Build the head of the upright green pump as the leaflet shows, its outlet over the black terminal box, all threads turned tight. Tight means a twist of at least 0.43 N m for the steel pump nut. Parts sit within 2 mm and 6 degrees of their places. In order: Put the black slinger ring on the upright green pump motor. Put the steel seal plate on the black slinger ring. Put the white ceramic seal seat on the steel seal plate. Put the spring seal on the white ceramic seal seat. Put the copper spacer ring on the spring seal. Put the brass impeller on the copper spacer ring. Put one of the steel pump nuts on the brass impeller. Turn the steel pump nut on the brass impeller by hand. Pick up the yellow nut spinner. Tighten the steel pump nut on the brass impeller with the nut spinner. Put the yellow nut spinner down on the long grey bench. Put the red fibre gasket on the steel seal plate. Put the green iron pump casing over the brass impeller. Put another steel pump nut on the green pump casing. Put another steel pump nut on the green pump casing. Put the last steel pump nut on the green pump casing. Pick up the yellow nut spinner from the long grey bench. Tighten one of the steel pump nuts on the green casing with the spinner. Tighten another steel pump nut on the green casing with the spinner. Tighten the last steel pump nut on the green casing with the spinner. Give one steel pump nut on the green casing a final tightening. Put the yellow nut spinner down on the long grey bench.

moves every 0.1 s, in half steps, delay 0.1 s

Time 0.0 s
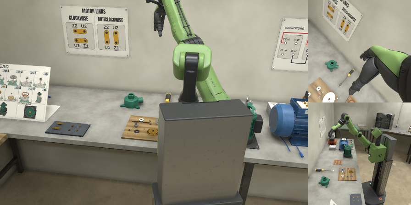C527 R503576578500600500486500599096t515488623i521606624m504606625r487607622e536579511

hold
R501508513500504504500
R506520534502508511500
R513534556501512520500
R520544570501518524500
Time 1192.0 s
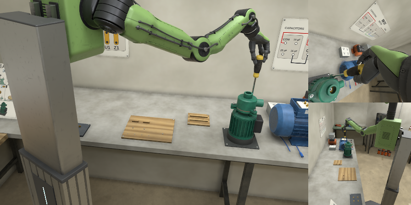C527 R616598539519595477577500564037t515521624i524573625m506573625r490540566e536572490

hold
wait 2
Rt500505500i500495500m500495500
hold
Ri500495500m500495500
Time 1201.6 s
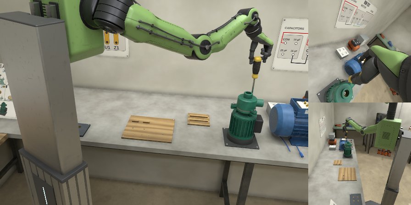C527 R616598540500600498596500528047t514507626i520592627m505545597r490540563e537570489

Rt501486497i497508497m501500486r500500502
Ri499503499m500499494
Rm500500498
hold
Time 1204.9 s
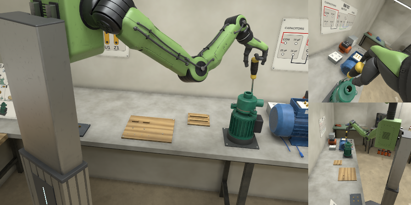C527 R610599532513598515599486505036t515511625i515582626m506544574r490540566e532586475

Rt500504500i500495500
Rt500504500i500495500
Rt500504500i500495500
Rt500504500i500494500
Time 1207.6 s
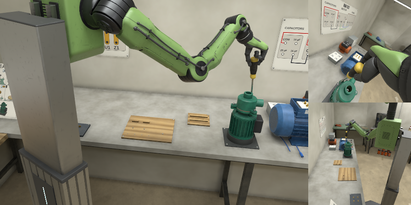C527 R610598532513598515599486505013t515525624i515563625m506544563r490542556e532586475

R513498511500502506500i503483494m500501500
R517498513499502508500
R520494516500502511500
R521494519500502511500
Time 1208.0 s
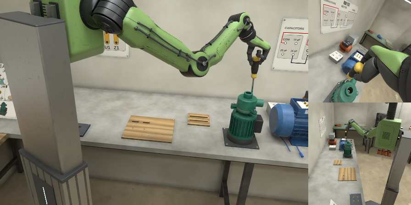C527 R612598534508599514600491504014t515526624i515563625m506545563r490543556e534583479

R521494519500500511500
R518496515499500508500
R513496511500500506500
R508496507500500504500
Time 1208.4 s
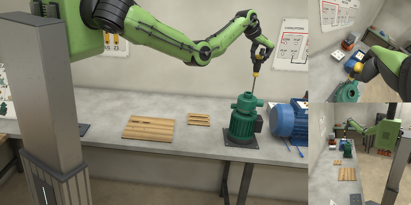C527 R616597538500599514600499504014t515526624i515563625m506545563r490543556e537573486

hold
hold
hold
hold
hold
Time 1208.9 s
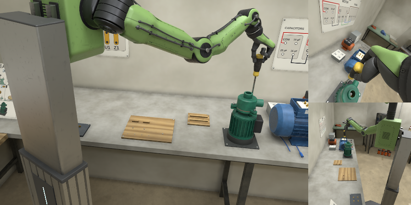C527 R617597539499599514600500504014t515526624i515563625m506545563r490543556e537572487

R500500500
R500502500
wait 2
R501494503
R501484503
R501472503
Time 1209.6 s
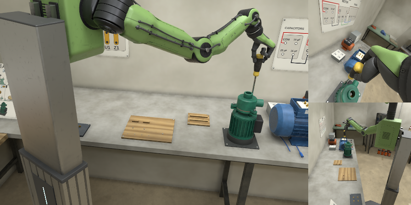C527 R617596539499599514600500504014t515526624i515563625m506545563r490543556e537572487

R500466500
R498458499
R498452499500498500500
R500444500
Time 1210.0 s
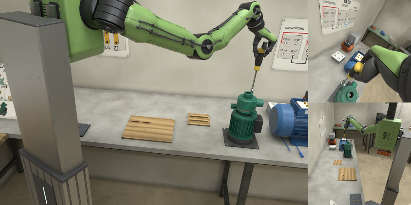C527 R617589539499599514600500504014t515526624i515563625m506545563r490543556e538569488

R501440496500498500500
R506446479498502499500
R510456457497506501500
R515472433495514502500
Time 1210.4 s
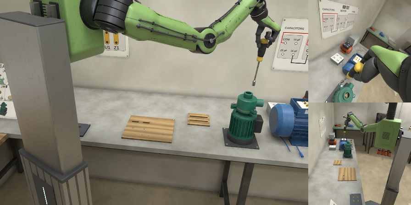C527 R618578536499599513600500504014t515526624i515563625m506545563r490543556e540563488

R517482417495518502500
R517490406492522503500
R516488401492524503500
R511486399493524502500
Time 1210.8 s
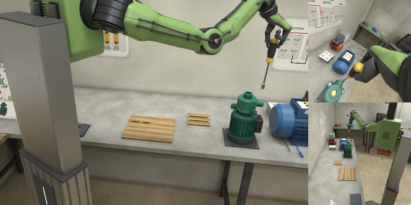C527 R622574518499600509599502490014t515526624i515563625m506545563r490543556e544562481

R506484400491524501500
R504482399491524501500
R502480400491524501500
R498480409492524499500
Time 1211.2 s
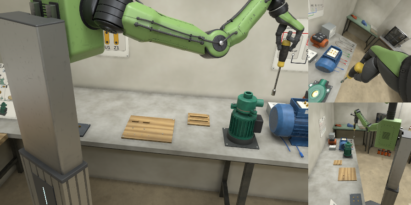C527 R624571497499600504596502473014t515526624i515563625m506545563r490543556e547562470

R495480423494520500500
R494488453496512500500
hold
hold
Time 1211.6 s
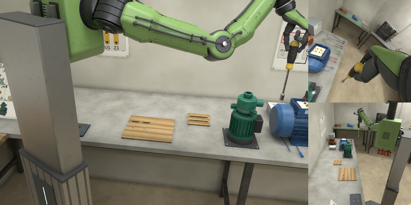C527 R623568484500600500592500462014t515526624i515563625m506545563r490543556e548561461

hold
Rt503518495
hold
B496500498
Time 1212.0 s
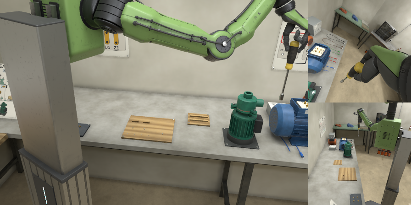C527 R623568484500600500592500462014t516526624i515563625m506545563r490543556e548561461

B484500493
B467500486
B453501479
B447501475
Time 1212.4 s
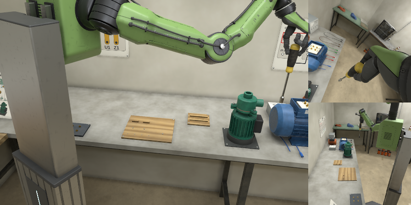C527 R620569474499600499592500460014t516526624i515563625m506545563r490543556e544561454

R490490486 B448501476
B456501482
R505504515 B471501488
R508506518 B488500496
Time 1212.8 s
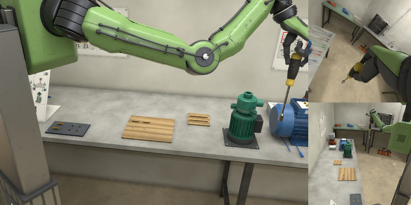C527 R605567442500600500589500454014t516526624i515563625m506545563r490543556e530561429

B499500505
B502500514
B501500523
R494496498 B500500530
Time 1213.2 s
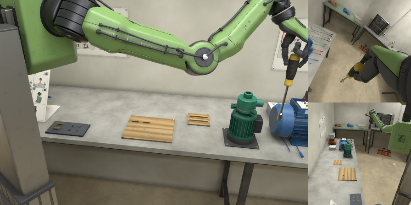C527 R606569449500600500590500456014t516526624i515563625m506545563r490543556e529561430

B499500538
Rt501518495 B499500546
R500500504 B500500554
R502502507 B501500559
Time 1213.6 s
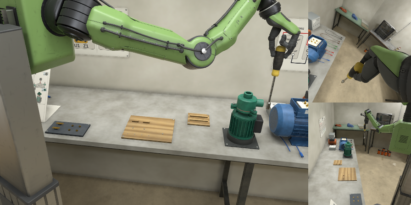C527 R603568470500600500594500466014t516526624i515563625m506545563r490543556e529561441

B500500565
B500500570
B500500575
R496496500 B500500579
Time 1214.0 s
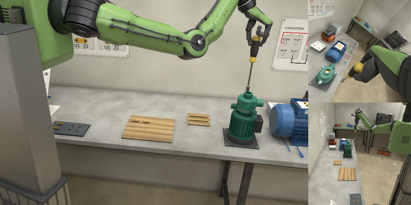C527 R594568509500600500599500485014t516526624i515563625m506545563r490543556e527561465

B500500582
B500500585
B500500586
B500500587
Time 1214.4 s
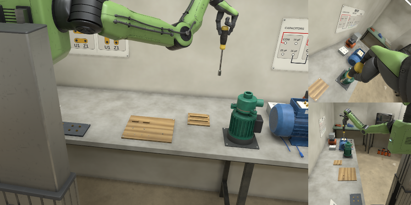C527 R573568552500600500600500509014t516526624i515563625m506545563r490543556e518561493

B500500586
B500500585
B500500583
Rt500518495 B500500580
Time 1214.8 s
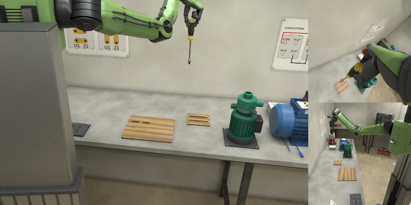C527 R540568591500600500594500534014t516526624i515563625m506545563r490543556e502561520

B500500576
B500500570
R499498497 B500500565
R501498498 B500500559
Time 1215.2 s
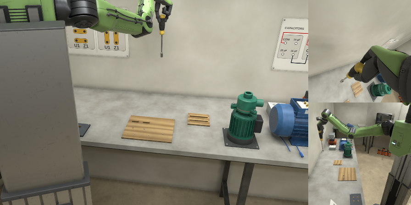C527 R505568616500600500585500553014t515526624i515563625m506545563r490543556e482561540

B500500553
B500500546
R501498498 B500500538
B500500529
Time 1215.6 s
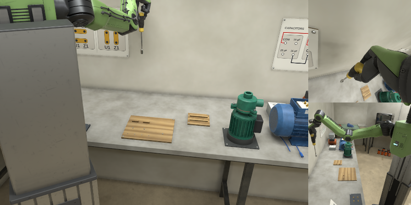C527 R478568629500600500576500565014t515526624i515563625m506545563r490543556e466561551

R503498499 B500500521
R503498499 B500500512
R503498499
R503498499
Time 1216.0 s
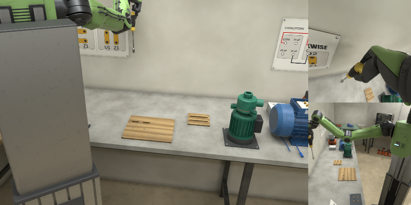C527 R468568633500600500572500569014t515526624i515563625m506545563r490543556e459561555

hold
hold
hold
hold
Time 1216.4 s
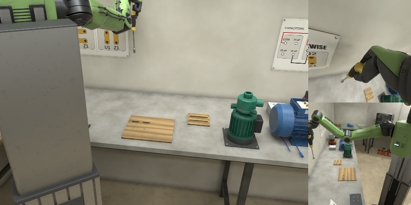C527 R469568633500600500573500569014t515526624i515563625m506545563r490543556e459561555

R498504499
R500514500e500516500
R501528498e500530500
R501542498t503517495e500544500
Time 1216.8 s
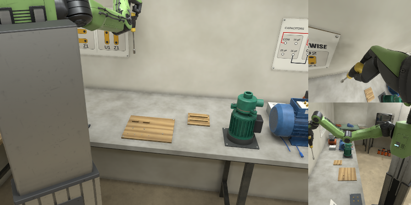C527 R469572633500600500572500569014t515526624i515563625m506545563r490543556e459564555

R500552500e501550498
R500558500e501552498
R499554497e501550498
R499546497e500548500
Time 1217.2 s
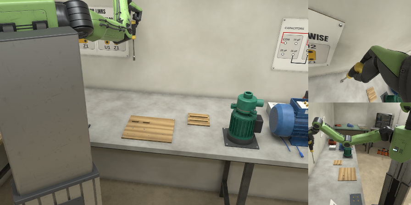C527 R469582633500600500573500569014t516526624i515563625m506545563r490543556e459572555

R499544497e500546500
R501544498e500546500
R501548498e501546498
R501546498e500546500
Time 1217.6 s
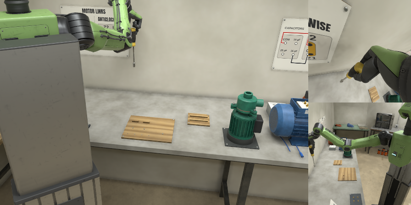C527 R469592633500600500573500569014t516526624i515563625m506545563r490543556e459582555

R501546498t501517495e500546500
R499540497e500544500
R499530497e499538502
R501514498
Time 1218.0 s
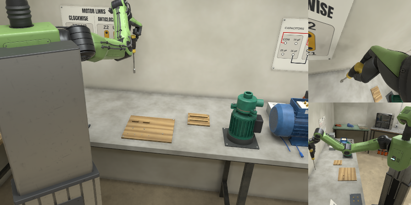C527 R469601633500600500573500569014t516526624i515563625m506545563r490543556e459592555

hold
hold
hold
hold
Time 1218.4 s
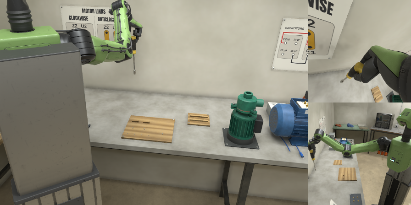C527 R469602633500600500573500569014t516525624i515563625m506545563r490543556e459595555

R501504498500502500500
R517516494496510500500
R538530485493518502500
R555540478491526501500
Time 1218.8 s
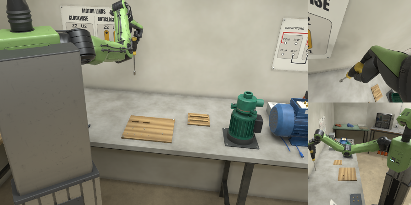C527 R471604632500600498576502566014t516525624i515563625m506545563r490543556e460595554

R566546474489532500500
R570546469489534500500
R567544466489534500500t500517496i503482494
R566540463490534498500
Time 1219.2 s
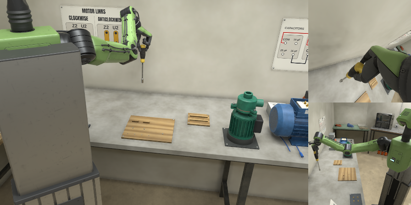C527 R485614626498600491588506547014t516525624i515563625m506545563r490543556e465596552

R566538461491534496500
R567536459491534496500
R568534456491534495500
R567530455491534495500
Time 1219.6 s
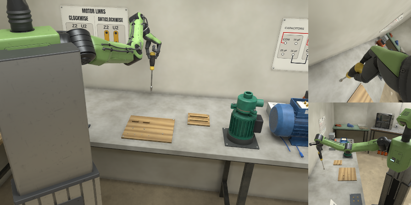C527 R499622618496599485597507523014t515525624i516563625m506545563r490543556e471595549

R565528452492534493500
R561528453494534493500
R556530453495532492500
R544532463496526494500t502518495i502483494
